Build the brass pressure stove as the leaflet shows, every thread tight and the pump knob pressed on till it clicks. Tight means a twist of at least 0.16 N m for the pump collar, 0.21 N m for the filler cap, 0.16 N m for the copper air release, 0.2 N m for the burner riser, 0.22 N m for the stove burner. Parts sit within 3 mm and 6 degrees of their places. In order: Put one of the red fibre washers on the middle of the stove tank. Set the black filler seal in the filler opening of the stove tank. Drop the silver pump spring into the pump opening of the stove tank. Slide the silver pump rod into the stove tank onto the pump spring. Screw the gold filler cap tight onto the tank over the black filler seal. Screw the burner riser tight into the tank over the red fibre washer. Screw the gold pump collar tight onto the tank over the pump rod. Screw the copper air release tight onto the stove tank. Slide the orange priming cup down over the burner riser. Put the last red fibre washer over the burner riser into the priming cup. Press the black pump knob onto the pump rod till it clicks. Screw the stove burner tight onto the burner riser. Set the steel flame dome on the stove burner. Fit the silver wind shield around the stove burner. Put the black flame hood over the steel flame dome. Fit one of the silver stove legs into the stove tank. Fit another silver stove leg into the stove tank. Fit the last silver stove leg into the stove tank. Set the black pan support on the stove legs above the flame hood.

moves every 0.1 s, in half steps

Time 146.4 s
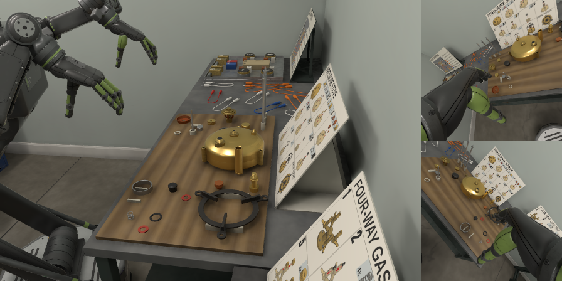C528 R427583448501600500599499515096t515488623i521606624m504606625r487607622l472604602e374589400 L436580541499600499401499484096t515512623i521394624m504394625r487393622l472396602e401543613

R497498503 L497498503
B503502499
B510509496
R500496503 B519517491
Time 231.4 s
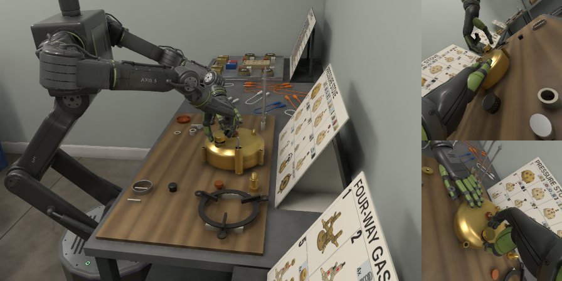C528 R501625489500600500585500553040t515520624i524574625m506575625r490540566l479539559e417557443 L504645532508592461483540590029t555396574i527357597m504346601r482356598l460377585e454605633

R500502500500430500500e520544505
R501498501501424499500e532540512 Lm500529522e506490490
R500498503501432499500
R500498503501460499500
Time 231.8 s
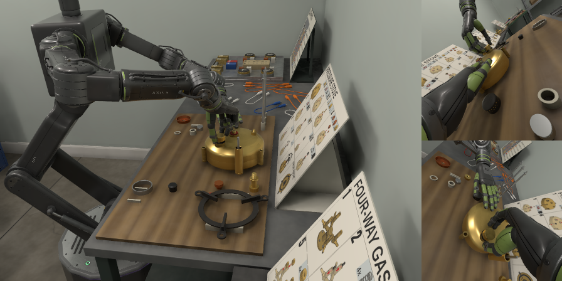C528 R501625488501600501548499588040t515520624i524574625m506575625r490540566l479539559e422565445 L504645532508592461483540590029t555396574i527357597m504346602r482356598l460377585e454604633

Li500502502r499501502
hold
hold
Lr500500501
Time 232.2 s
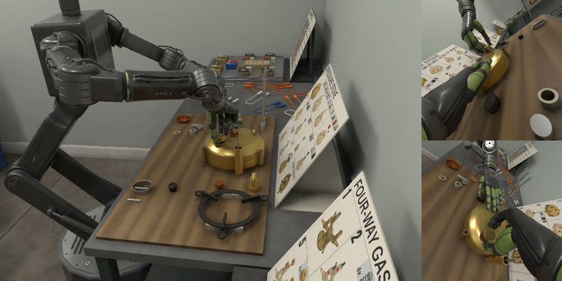C528 R501625488501600501543498590040t515520624i524574625m506575625r490540566l479539559e423565446 L504645532508592461483540590029t555396574i527357597m504346602r482355598l460377585e454604633

hold
R500502500
hold
Lr500501502
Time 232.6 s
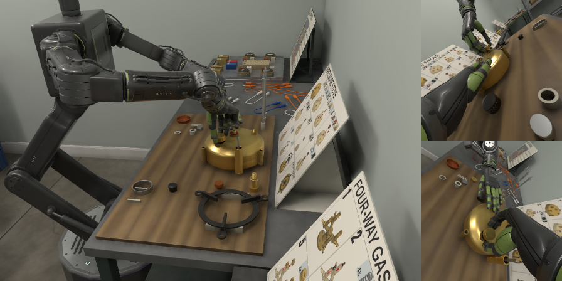C528 R501625488501600501543499590040t515520624i524574625m506575625r490540566l479539559e423565446 L504645532508592461483540590029t555396574i527357597m504346602r482355598l460377585e454604633

Lr500501500
Lm500528522r501501501
Rt500503500i500497500m500497500 Lr501500500
Rt500512500i500489500m500489500 Lr501501501
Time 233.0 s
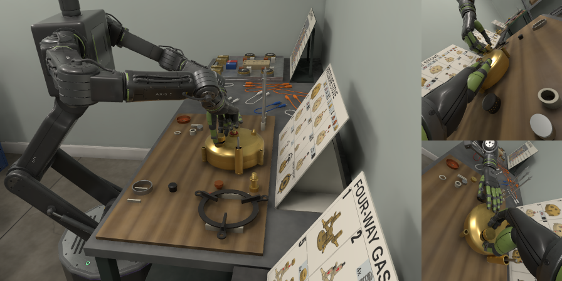C528 R501625488501600501543499590039t515520624i524573625m506574625r490540566l479539559e423565446 L504645532508592461483540590029t555396574i527357597m504346601r482355597l460377585e454604633

Ri500489500m500489500 Lr501500500
Rt500501500i499500500m500499500 Li499501502r500501500
Rt501508498i499498499m500499499r500500499l500500499 Lr500501501
Rt502517495i499494498m500495497r500500497l500500497
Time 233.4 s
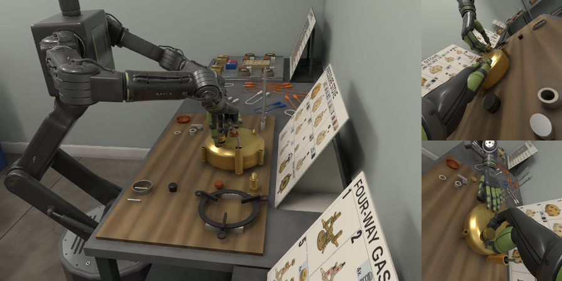C528 R501625488501600501543499590029t515524625i524568626m506568625r490540566l479539559e423565446 L504645533508592461483540590030t555396574i527356597m504346601r482355597l460377585e454604633

R501498501499502501500t502522493i499490497m499491496l501500497 Li500503503
R500498503499528501500t502520494r500500497 Li500503504
R500498503500560500500t502522494i498488497m500489497r500500497l501501498 Li500503503
R501498501499576499500t502522493m500490497l500500498 Li500502502
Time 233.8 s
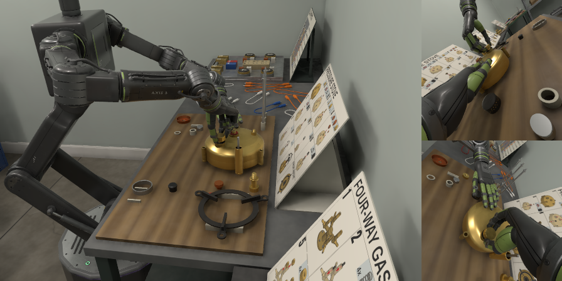C528 R501625488500600500556500583026t515527624i524567625m506567624r490540562l479539556e420564444 L504645532508592461483540590030t555396574i527356597m505346601r482355597l460377585e454604633

R501498501500574500500r500500497l500500498 Li500503503
R501498501500572500500l500500498 Li500502501
R501498501500570500500r500501497l500501498 Li500502502
R501498501500572500500
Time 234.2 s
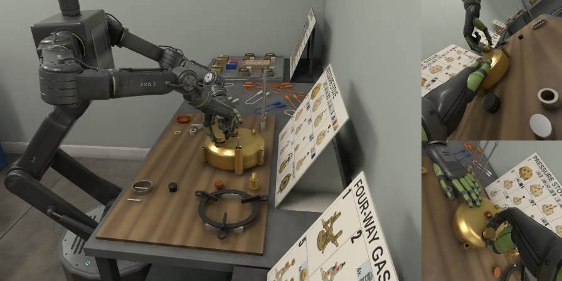C528 R501625489500600500593500537025t515527624i524567625m506567625r491540559l479540553e415563442 L504645532508592461483540590030t555396574i527357596m504346601r482355597l460377585e454604633

R501498501500576500500 Li500502503
R501498501500578500500r499501499l500501498 Li500502502
R501498501499588499500
R501498501499600499500 Li500502502
